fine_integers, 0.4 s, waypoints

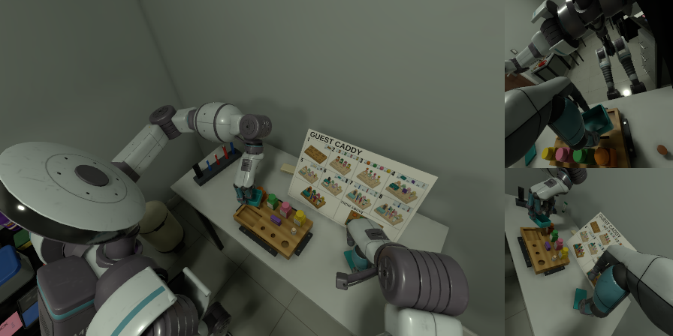R 497 -456 1035, -1 0 -100, 83 56 -1, 32, tips 22 21 153, 21 95 155, 9 54 93. L 528 -65 950, 1 -1 -100, 94 35 1, 34, tips 22 -21 153, 22 -93 154, 9 -56 78. Camera 221 -454 1634, 45 50 -74, 63 -76 -13
49714,-45641,103510,-14653,-27723,75,3249,2175,2147,15335,2131,9473,15512,874,5400,9277,52776,-6516,95045,17751,25690,-54,3353,2204,-2076,15325,2193,-9300,15425,853,-5636,7831

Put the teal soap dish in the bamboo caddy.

49743,-45660,103526,-14614,-27750,36,3263,2167,2136,15335,2124,9452,15509,880,5421,9238,49224,-7335,88725,21717,22664,35,1750,2357,-4225,14988,2471,-7208,15028,855,-5638,7820
